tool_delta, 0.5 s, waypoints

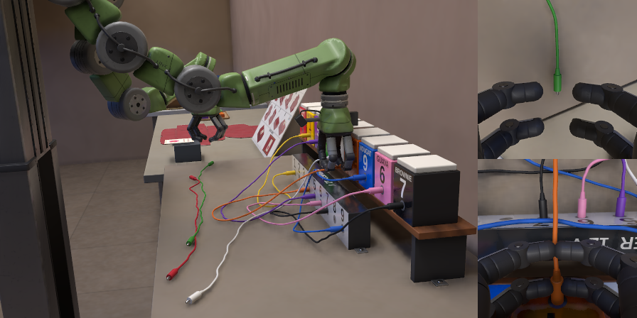R 204 325 1146, 0 100 0, -12 0 99, 0, tips 19 -8 131, 18 5 131, -18 10 130, -18 -11 130. L -123 361 1709, 0 100 0, -93 0 37, 24, tips 18 20 131, 18 -20 130, -18 -19 131, -18 19 131. Base. Camera 447, -1 24 97, 100 5 0

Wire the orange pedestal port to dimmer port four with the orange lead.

R497500498500500500527t500487499i500516500m500512501r500490501 L499499500500500500501t500500500i500500500m500500500r500500500 B500500500
